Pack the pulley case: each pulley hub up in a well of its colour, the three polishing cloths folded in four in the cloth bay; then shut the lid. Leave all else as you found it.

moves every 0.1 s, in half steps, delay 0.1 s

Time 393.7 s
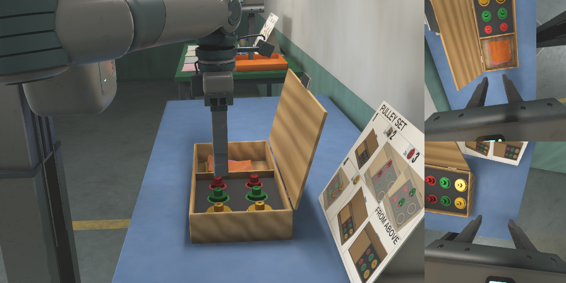C519 R502580452500600501502501400077e446512387 L519557594500600500400500498042e501506676

L494498503 B472500500
B458500501
B448500501
B441500500
B439500500
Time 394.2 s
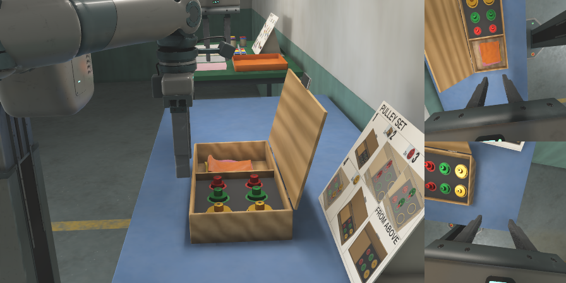C519 R478580451500600501502501400077e423512387 L495557594501600500400501498042e478506676

B442499501
B449499501
B459500500
B472500500
B486500500
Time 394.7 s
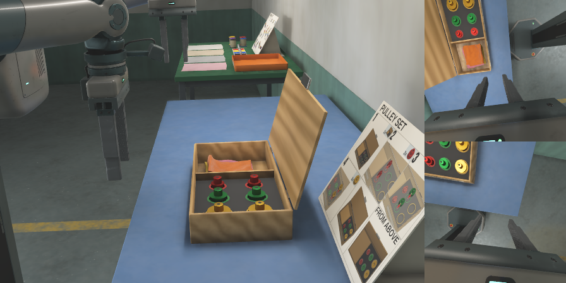C519 R455580451500600501502501400077e401511387 L471557594501600500400501497042e455506675

hold
hold
hold
hold
hold
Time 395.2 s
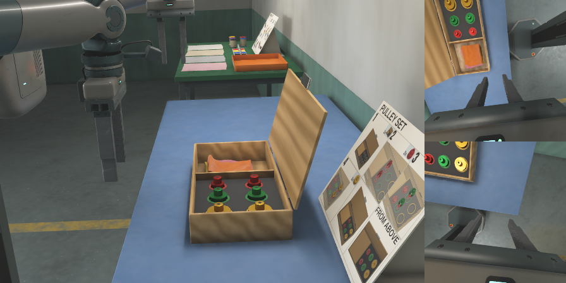C519 R454581451500600500502501400077e398511387 L471558594500600500400500497042e452506675

hold
hold
hold
hold
hold
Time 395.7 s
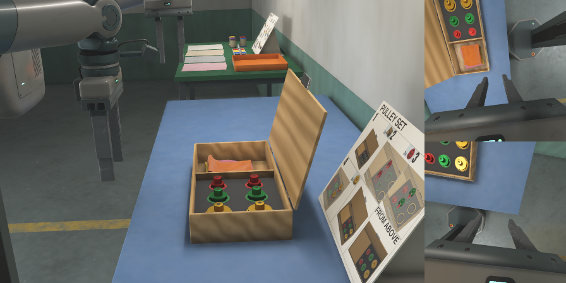C519 R453580451500600501502501400077e398512386 L470558594500600500400500497042e452506675

hold
L503496497
L513496493500500497500
L525496486
L537494480500500494500
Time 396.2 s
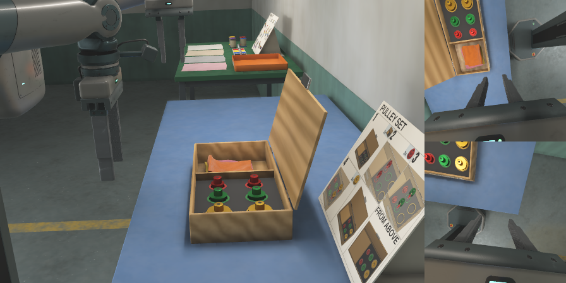C519 R453580451500600501502501400077e398512386 L471557593501600500400501497042e452506675

L549492473500500494500
L560488464500500492500
L572486458500500492500
L582486451500500492500
L590484448500500489500
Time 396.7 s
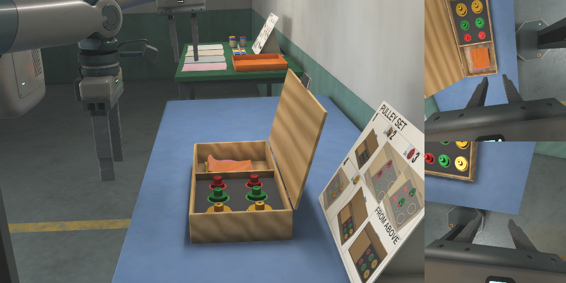C519 R453580451500600500502500400077e398512386 L483556587505600500400505497042e457505668

L591484447500500489500
L591484447498500487500
L591484447498500487500e530486432
L593484445498500487500
L594486447500500489500
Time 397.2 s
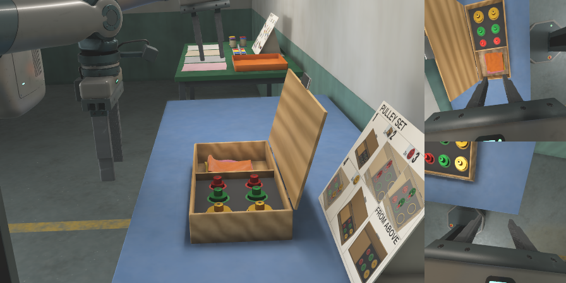C519 R453580451500600500502500400077e398512386 L501553576511599500401511497042e464504655

L594490447500500489500
L596494448500502489500
L594498450
L594500450500500492500
L594502450500500492500
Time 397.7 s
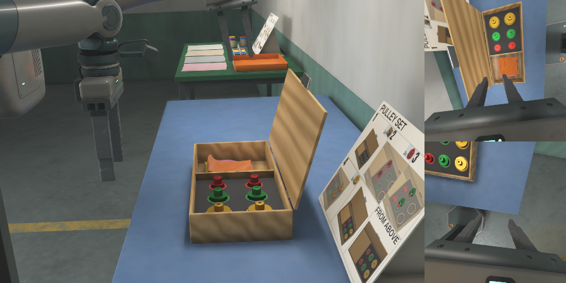C519 R453580451500600500502500400077e398512386 L520552565517599500401517498042e469502640

L596502451500500489500
L596504451e516500407
L596502451498500490500
L594502450498500490500
L593504451501500490500
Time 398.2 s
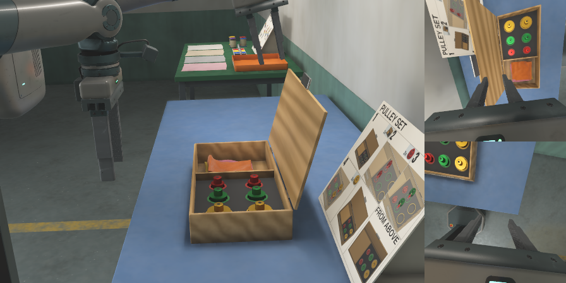C519 R453580451500600500502500400077e398512386 L539553555521598500402521498042e473503623

L589514455500500492500
L579524462500500492500
L561540475
L541550487
L525552497
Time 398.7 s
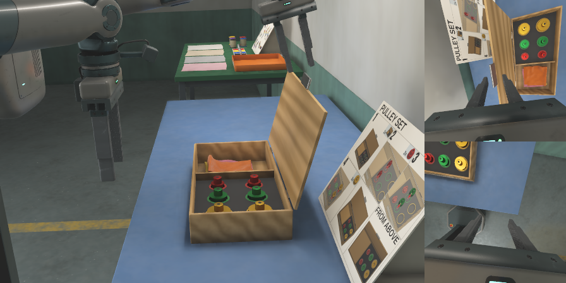C519 R453580451500600501502501400077e398512387 L555557547525597501403525498042e474505603

L516548501
L510538501
L504526501
hold
hold
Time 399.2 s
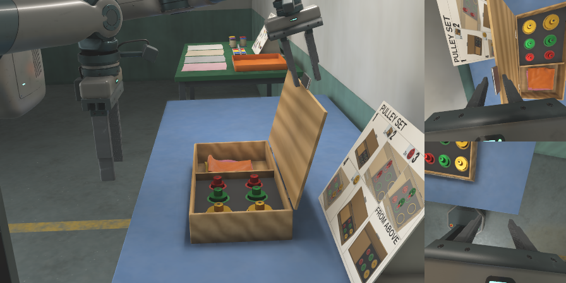C519 R453580451500600501502501400077e398512387 L558565546526597500403526498042e475511600

L497500503
hold
hold
L493498501500500500487
L490496502
L486494503500500497500
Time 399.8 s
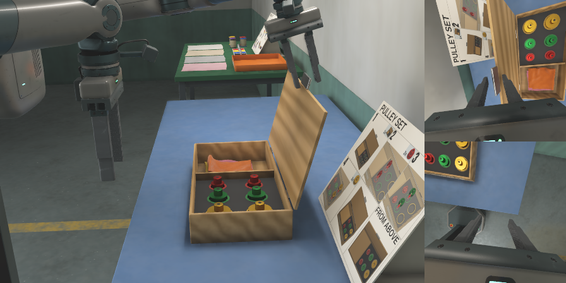C519 R453580451500600501502501400077e398512386 L558566546526597500403526498029e475511600

L483494503
L483494503e499494516
L483494503
L482494502500500497500
L480494500
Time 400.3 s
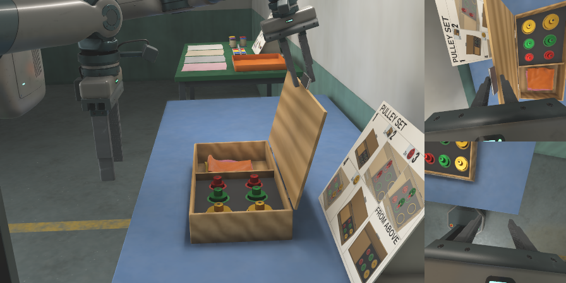C519 R453580451500600501502501400077e398511386 L556565546527596501404527498029e475510605

L482494502
L480494503
L480494503499500499500
L480494503
L480496503500500497500
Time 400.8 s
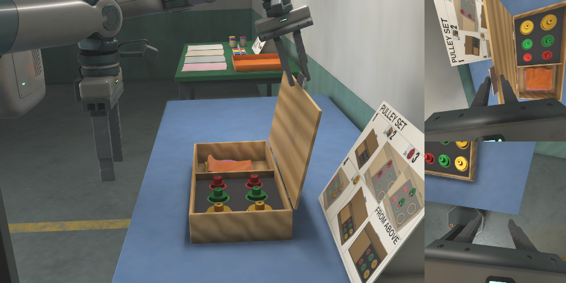C519 R453580451500600501502501400077e398511386 L553565546529596501404529498029e475510608

L480496503
L482496502
L482496502499500499500
L482496502500500497500
L484496502
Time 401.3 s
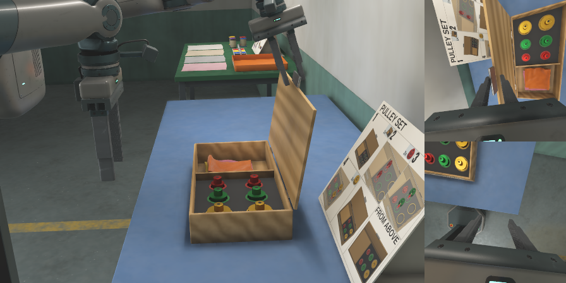C519 R453580451500600501502501400077e398511386 L550564546530595501405530498029e475509611

hold
hold
hold
hold
L492498503
L486496503499500499500
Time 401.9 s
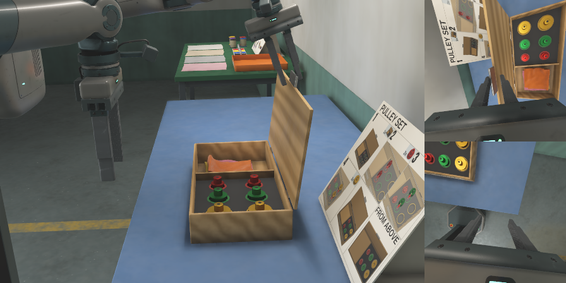C519 R453580451500600501502501400077e398511386 L548564546531595501405531498029e475509613

L479496502
L472496503499500496500
L462496502500500494500
L453496502500500494500
L446498501500500494500e496492530
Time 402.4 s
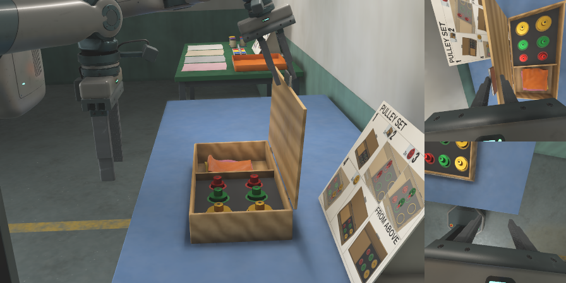C519 R453580451500600501502501400077e398511386 L544564546533594500406533498029e475509616

L441498501501500493500
L436500502500500492500
L434504502500500492500
L432508501500500492500
L434510502500500492500
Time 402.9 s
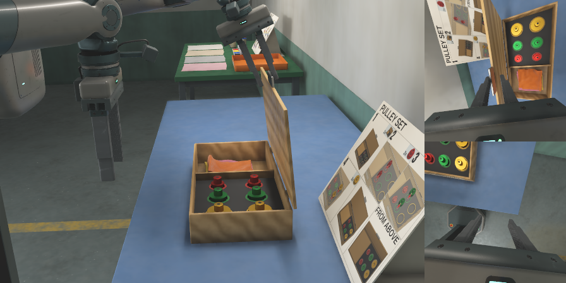C519 R453580451500600501502501400077e398511386 L533564546539592501408539498029e474507623

L435512501500500492500
L435516501500500492500
L435518501
L435520501499500493500
L438522501500500492500e499504510
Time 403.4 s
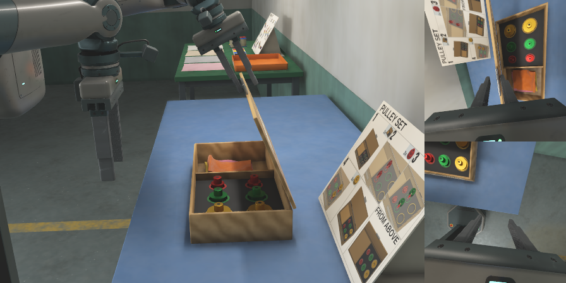C519 R453580451500600501502501400077e398511386 L520567545544590501410544498029e473508628

L439524502500500492500
L442526502500500492500
L442530502500500492500
L442532502500500492500
L443534501500500492500
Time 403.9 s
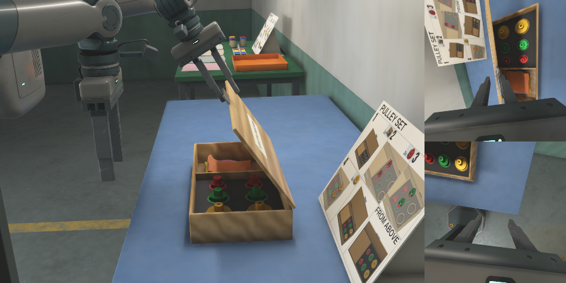C519 R453580451500600501502501400077e398512386 L509572545550587501413550498029e473510630

L446536501500500492500
L446538501500500492500
L449542500500500492500
L451542502500500492500
L453544502500500492500
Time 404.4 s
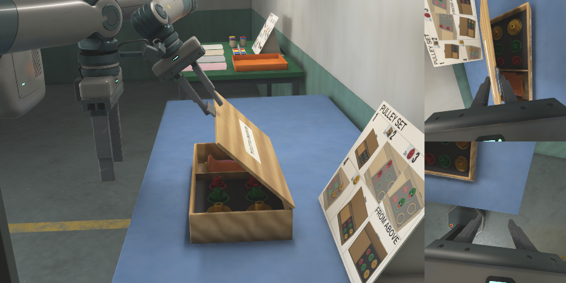C519 R453580451500600501502501400077e398512387 L499580545555583501417555498029e474514628

L455546500500500492500
L458548500500500492500
L459550502500500492500
L462552502500500492500e504536473
L463552500500500492500
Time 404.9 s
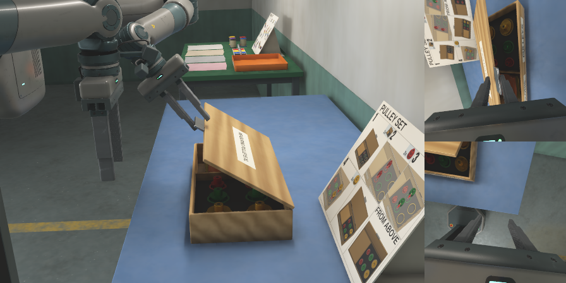C519 R453580451500600501502501400077e398512387 L491590545560580501420560498029e475521625

L466554500500500492500
L467554502500500492500
L470556502501500490500
L473558502501500490500
L476558502500500492500
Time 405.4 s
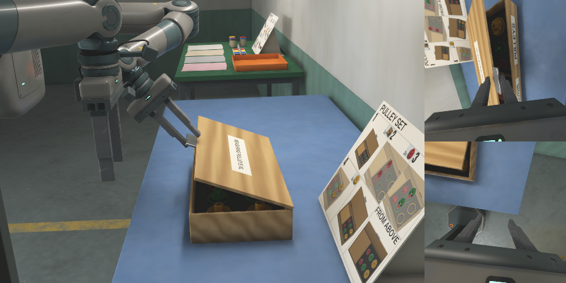C519 R453580451500600501502501400077e398511387 L485601545565576501424565499029e476530619

L479558502500500492500
L482554502500500492500
L487548502
L490538502500498494500
L493530501500500494500e497522486
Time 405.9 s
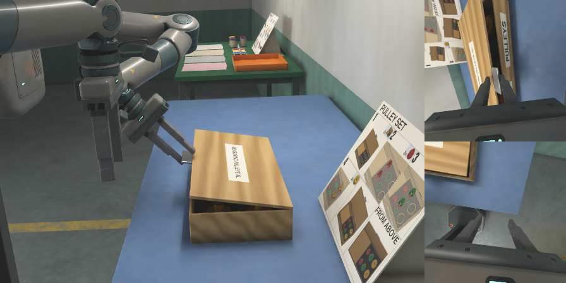C519 R453580451500600501502501400077e398511387 L481613545569572501428569499030e475541615

L493522501
L496516501
hold
hold
hold
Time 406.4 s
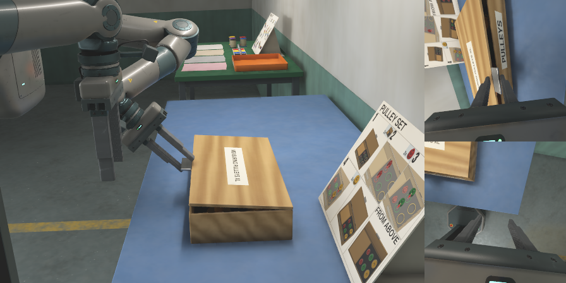C519 R453580451500600501502501400077e398512387 L481617545570571501429570499030e474543613

hold
L497500503
L497504503
L496506501500498497500
L496510501
L496510501500500497500
L499510501500500497500
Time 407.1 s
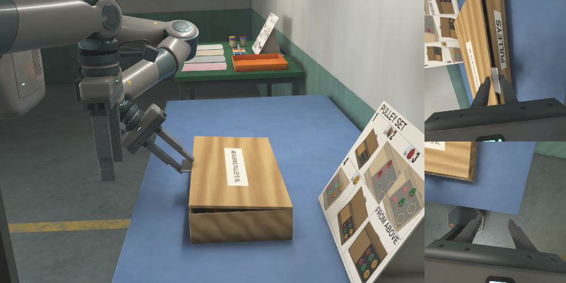C519 R453580451500600501502501400077e398512387 L480618545571571502429571499030e474545612

L499510501
L499510501
L499510501500500497500
L499510501
L499510501
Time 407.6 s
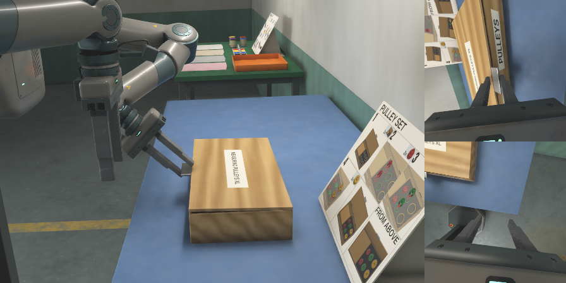C519 R453580451500600501502501400077e398512387 L480620545572570502430572499030e474547612

L499508501499500499500
L499508501
L497508503499500499500
L497508503500500497500
L497508503
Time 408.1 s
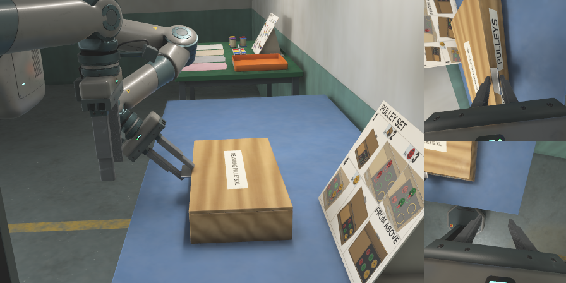C519 R453580451500600501502501400077e398512387 L480622545572569501431572498029e474549612

L497508500
L499506501
L499508501
L499508501
L500510503
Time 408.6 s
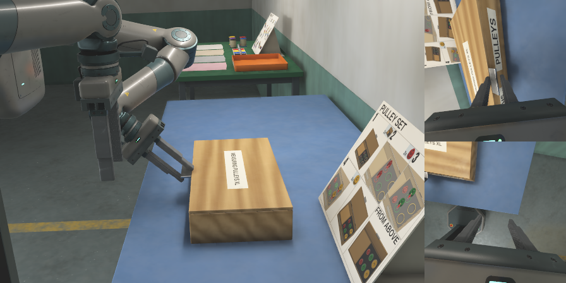C519 R453580451500600501502501400077e398512387 L480624545573568502432573498030e473550611

L499498501500500500500
hold
hold
L499500501
hold
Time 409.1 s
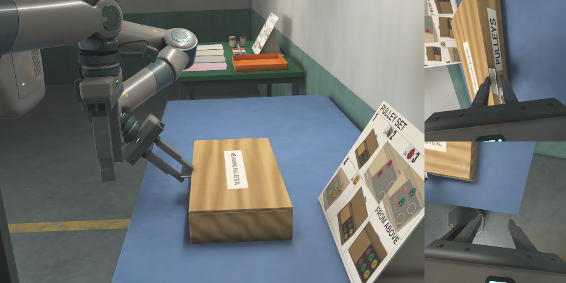C519 R453580451500600501502501400077e398512387 L480624545574567502433574498029e473550611

hold
L494496503500500503503
L490492502500500503507
L484484502
L476478502500500500507
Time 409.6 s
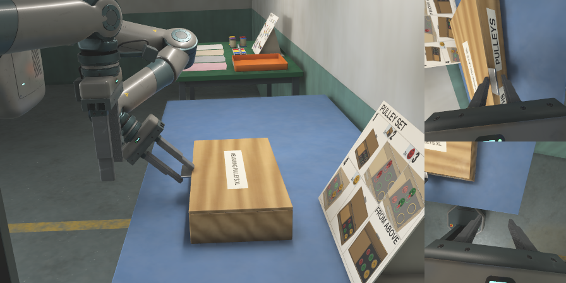C519 R453580451500600501502501400077e398512387 L480624545573568502432573499036e473550611

L470470502
L466464503500500500508
L468458505499500504500e508464489
L472452509499500510506e513436493
L478446514500500517500e516406501
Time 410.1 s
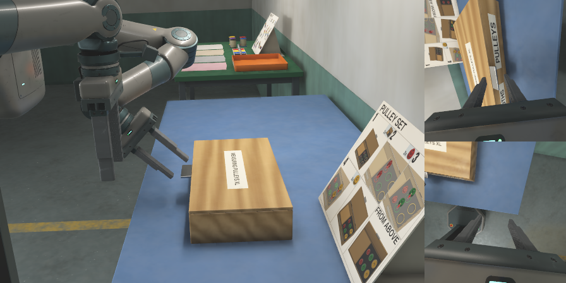C519 R453580451500600501502501400077e398512387 L474618545573569501431573499051e474549609

L480444517500500523507e513394513
L483442520499500524500e509402531
L485440521499500524507e505414544
L486440520500500525500
L486440520500500525504
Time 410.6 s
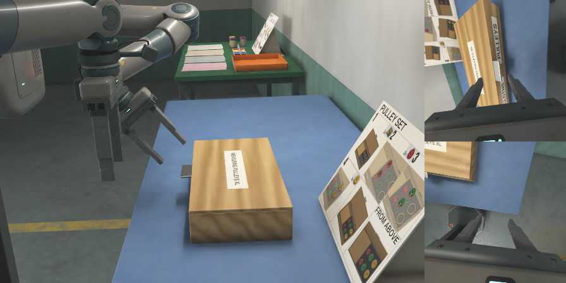C519 R453580451500600501502501400077e398511387 L471607547563578501422563498071e476530612

L486446517500500523500
L487452516500500520503
L490460513499500516500
L492468511499500513500
L494476509499500510500
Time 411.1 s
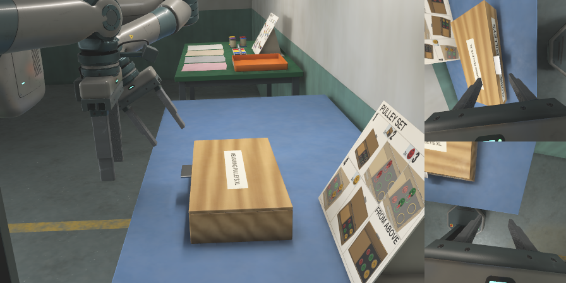C519 R453580451500600501502501400077e398511387 L469597550550586501414550498078e475520622

L496482507
hold
L497494503500500503500
hold
hold
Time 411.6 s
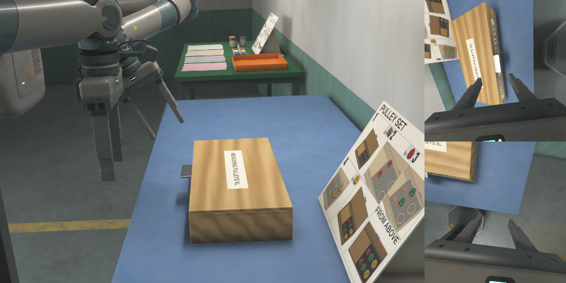C519 R453580451500600501502501400077e398511387 L468594551546589501411546498078e475517625

hold
hold
hold
hold
hold
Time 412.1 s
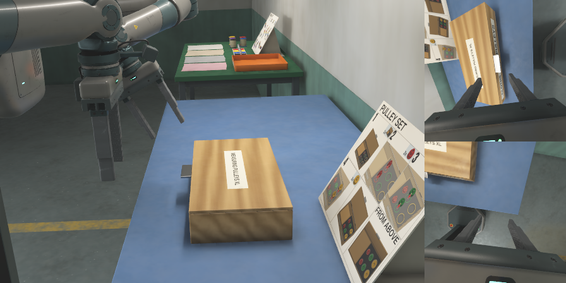C519 R453580451500600501502501400077e398511387 L468594551546589501411546498078e475517625

hold
hold
hold
hold
hold
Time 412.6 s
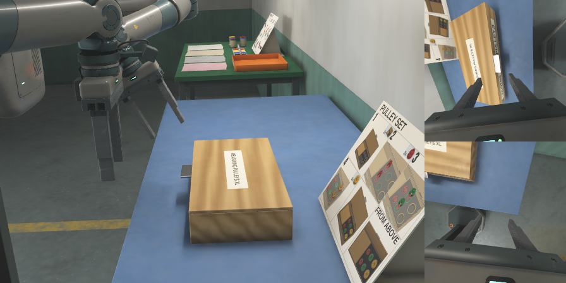C519 R453580451500600501502501400077e398511387 L468594551546589501411546498078e475517625

done
